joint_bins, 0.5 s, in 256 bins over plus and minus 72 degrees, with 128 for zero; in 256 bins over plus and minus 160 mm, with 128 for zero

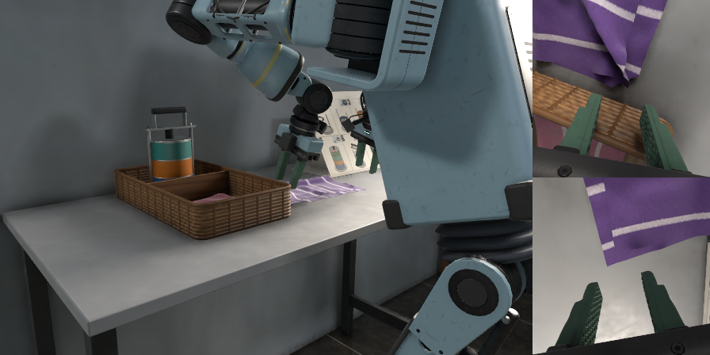R joints 111 39 -122 140 55 -83 23, 324 -193 72, 26 -17 -95, 96 -6 28, 41. L joints 119 16 -124 129 65 -73 26, 350 95 72, 28 13 -95, -96 5 -28, 40. Torso joints 469. Base. Camera -365 800 304, 73 -65 -22, -67 -74 0

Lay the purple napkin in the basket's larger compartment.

141 142 141 101 179 141 73 94 135 143 139 104 174 137 72 92 128 128 128 128
